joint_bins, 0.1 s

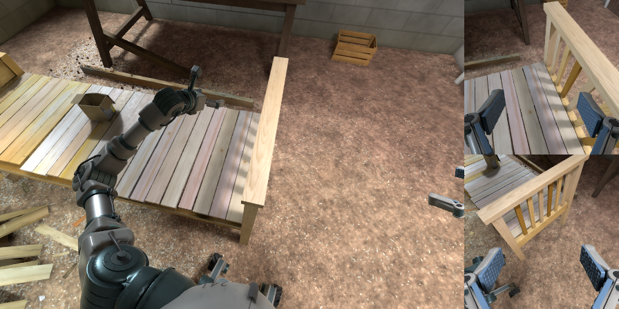R joints 68 65 -21 105 -70 84 -21, 499 -290 1120, 40 70 -59, 87 -49 1, 96. L joints 52 58 -26 108 -128 66 23, 639 364 985, 83 -12 -55, -14 -99 0, 92. Torso joints 258. Base. Head 26 57. Camera 127 30 1546, 48 23 -84, 43 -90 0

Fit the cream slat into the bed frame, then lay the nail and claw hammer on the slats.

127 127 127 127 127 128 127 255 127 127 128 127 128 128 127 244 135 128 128 128 128 128
